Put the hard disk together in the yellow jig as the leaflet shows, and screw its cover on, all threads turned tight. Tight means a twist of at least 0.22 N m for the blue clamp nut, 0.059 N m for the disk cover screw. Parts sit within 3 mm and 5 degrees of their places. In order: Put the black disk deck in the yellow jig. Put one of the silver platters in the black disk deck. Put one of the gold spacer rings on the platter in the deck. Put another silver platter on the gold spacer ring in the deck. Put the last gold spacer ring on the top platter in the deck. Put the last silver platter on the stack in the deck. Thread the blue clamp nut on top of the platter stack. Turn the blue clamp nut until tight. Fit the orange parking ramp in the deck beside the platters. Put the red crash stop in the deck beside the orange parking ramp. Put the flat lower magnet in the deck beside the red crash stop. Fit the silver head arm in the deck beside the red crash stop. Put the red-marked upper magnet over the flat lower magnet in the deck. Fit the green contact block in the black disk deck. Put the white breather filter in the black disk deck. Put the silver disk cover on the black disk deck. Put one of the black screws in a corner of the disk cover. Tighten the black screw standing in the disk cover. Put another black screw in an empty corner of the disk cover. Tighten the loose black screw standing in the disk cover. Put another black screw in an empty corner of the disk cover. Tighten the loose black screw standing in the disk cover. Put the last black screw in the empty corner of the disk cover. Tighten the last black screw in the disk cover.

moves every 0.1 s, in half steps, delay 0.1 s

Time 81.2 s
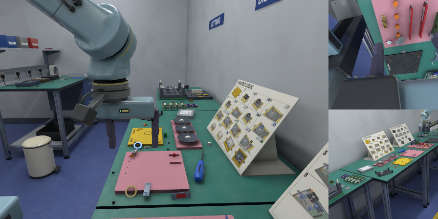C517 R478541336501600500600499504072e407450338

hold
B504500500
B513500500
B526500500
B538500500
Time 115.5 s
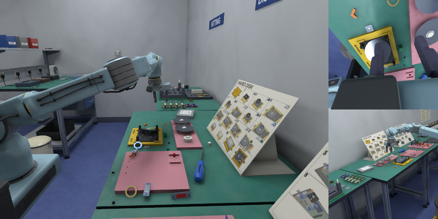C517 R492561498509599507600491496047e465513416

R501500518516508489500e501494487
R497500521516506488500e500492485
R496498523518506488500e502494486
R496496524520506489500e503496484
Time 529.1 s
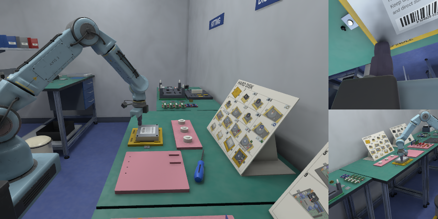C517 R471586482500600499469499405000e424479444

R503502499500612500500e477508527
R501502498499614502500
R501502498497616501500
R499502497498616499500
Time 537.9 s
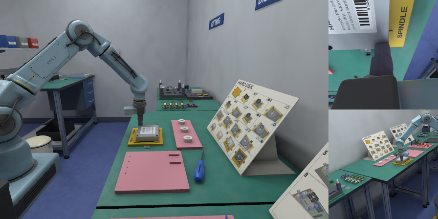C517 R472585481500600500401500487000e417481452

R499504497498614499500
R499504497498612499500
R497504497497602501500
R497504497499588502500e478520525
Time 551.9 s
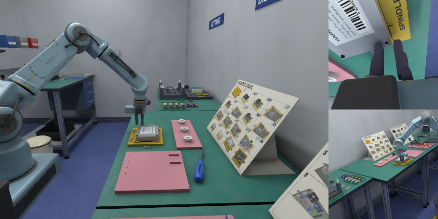C517 R473585482501600500401501510016e414483456

R497500507500400500500e529488469
R498500505498400499500e529490469
R498498505500400500500
R496500505500402500500
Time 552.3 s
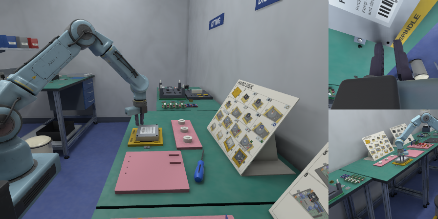C517 R472585483501600500427501432016e420480449

R497500503500414500500
R495500502500428500500
R496502500500448500500
R496502498500468500500
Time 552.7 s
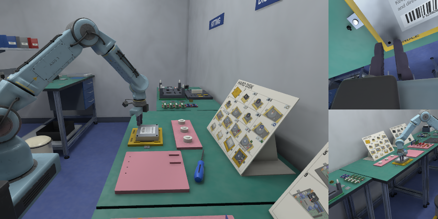C517 R472585484501600500479500402016e425479444

R498502499500486500500
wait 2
R500500500500500500500
R498500499500500500495
R498500495
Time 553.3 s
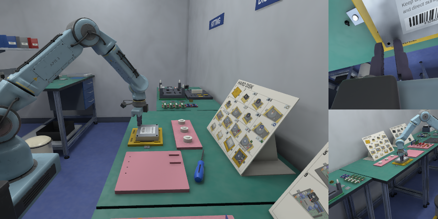C517 R471585484501600500489500401016e426479443

R496500489500500500484
hold
R499500497
hold
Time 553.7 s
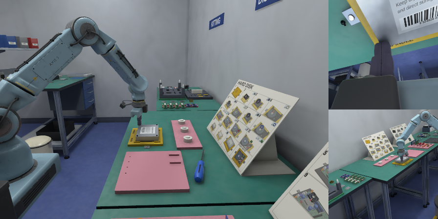C517 R471585482501600500489500401000e425478443

R501500498500502500500
R500500500500516500500
R500500500500532500500
R500502500499546502500
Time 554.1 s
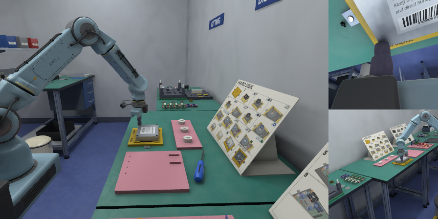C517 R471585482501600500484500401000e425478443

R501502498499558502500
R500500500500562500500
R501500498498562499500
R503500499500562500500
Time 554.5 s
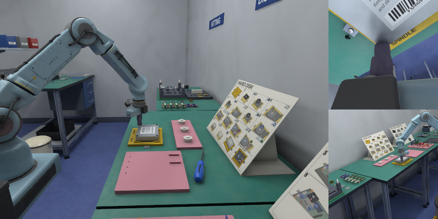C517 R471586482501600500446500416000e422479446

R502502501500560500500
R501502498500562500500e487504514
R499502497500562500500
R499502497500554500500
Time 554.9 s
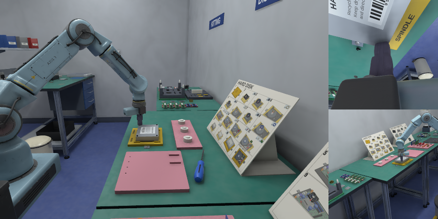C517 R471585482501600500414501449000e418480450

R500502500500544500500
R500502500500532500500
R501500498500520500500
hold
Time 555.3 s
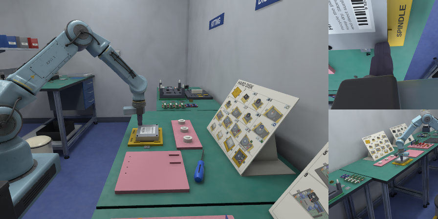C517 R471585482501600500402501481000e416481453

R500502500500502500500
hold
hold
R502500501500500500510
R505498502500494500500
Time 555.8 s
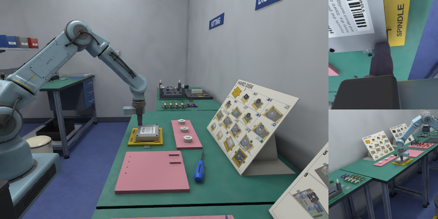C517 R471585481501600500401501485000e415481453

R505498502500472500500
R505498504500446500500
R502498505500418500500
R498498505500402500500
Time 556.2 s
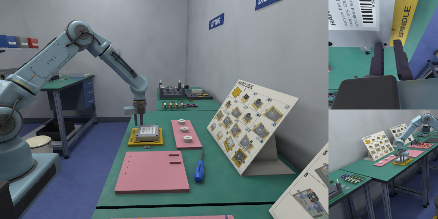C517 R472585482501600500406501465016e417481452

R496498505500408500500
R496500505500420500500e523494473
R497502503500442500500
R499502497500466500500
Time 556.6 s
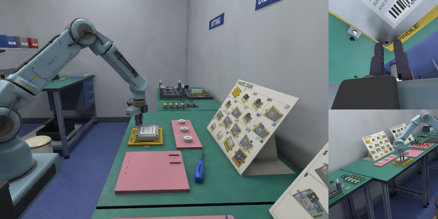C517 R471585483501600500449500414016e422479446

R496500498500484500500
hold
R500500500
hold
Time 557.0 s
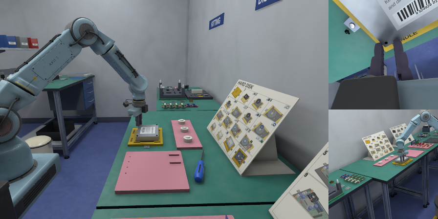C517 R471585483501600500464500407016e424479445

R502500501500494500495
R500500500500466500500
R500502500500442500485
R501500498500454500500
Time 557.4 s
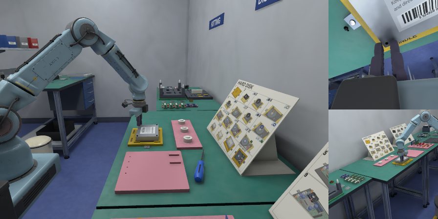C517 R471585483501600500480500402009e424479444

hold
R498500499
R498500499500502500500
R500500500500514500500
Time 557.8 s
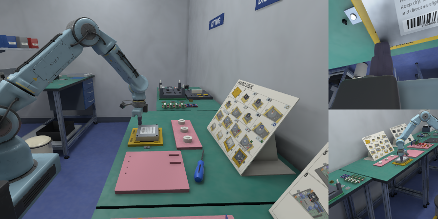C517 R471585482501600500494500400000e426479442

R500502500500530500500
R500502500500542500500
R503500499500550500500
R502502501500556500500
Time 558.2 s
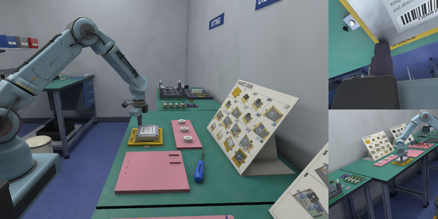C517 R471586482501600500470500405000e424479444

R502502501500554500500
R500500500500548500500
R501500498500540500500
R501502498500528500500
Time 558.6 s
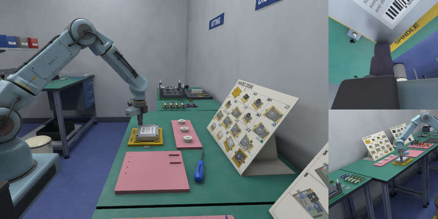C517 R472585483501600500436501423000e421480448

R501502498500518500500
hold
hold
R501500503500500500510
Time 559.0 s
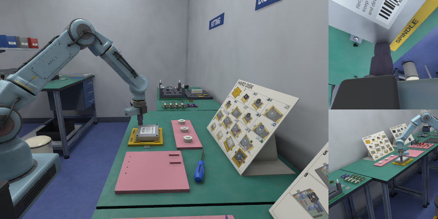C517 R472585482501600500428501431000e420480449

R502498505500496500500
R502498505500472500500
R502498505500444500500
R498498504500420500500
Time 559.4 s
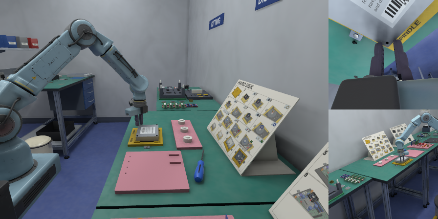C517 R472585483501600500438500421016e421480448

R497498503500404500500e529494469
R495500502500406500500
R496500500500420500500
R496502500500444500500
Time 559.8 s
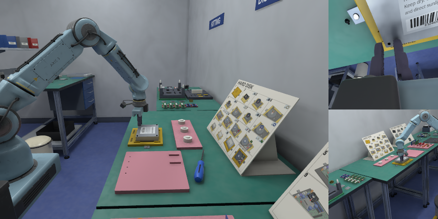C517 R471585484501600500501500400016e426479443

R499502497500466500500
R498502499500484500500
R498500499500494500500
hold
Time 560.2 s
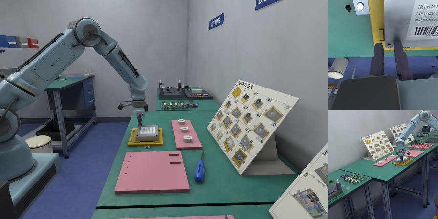C517 R471586483501600500524499403016e428479441

hold
R500500496500502500495
R498500490500502500484
R500500491
